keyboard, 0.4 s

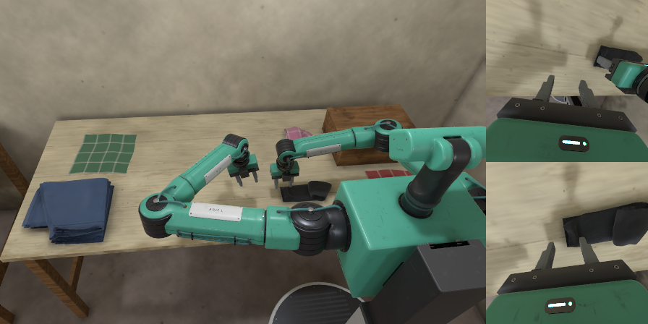R 209 1099 880, 8 100 1, 99 -8 14, 50. L 55 1010 824, 26 97 4, 96 -26 14, 51. Base. Camera 1169, 3 74 67, 100 -3 0

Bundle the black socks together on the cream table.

R> d10 f29 s3
